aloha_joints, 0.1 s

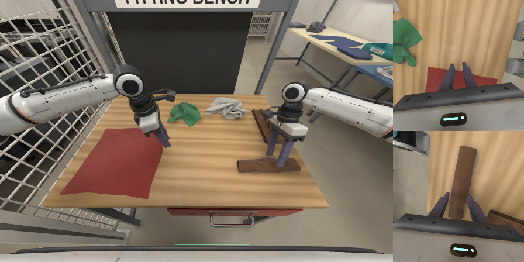R joints 76 51 -84 89 93 -102 -56, 411 -311 905, -35 -2 -94, 93 7 -35, 58. L joints 81 39 -82 105 86 -84 -11, 459 119 956, 4 -17 -98, -97 -26 0, 25. Torso joints 402. Base. Head 0 49. Camera 149 0 1368, 66 0 -75, 0 -100 0
[1.419, 0.689, -1.429, 1.824, 1.501, -1.473, -0.189, 0.19, 1.320, 0.897, -1.460, 1.551, 1.619, -1.783, -0.981, 0.45, 0.402, 0.000, 0.000, 0.000, -0.001, 0.850]

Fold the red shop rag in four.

[1.420, 0.689, -1.429, 1.824, 1.501, -1.473, -0.188, 0.19, 1.341, 0.956, -1.429, 1.653, 1.600, -1.755, -0.944, 0.43, 0.402, 0.000, 0.000, 0.000, -0.001, 0.849]
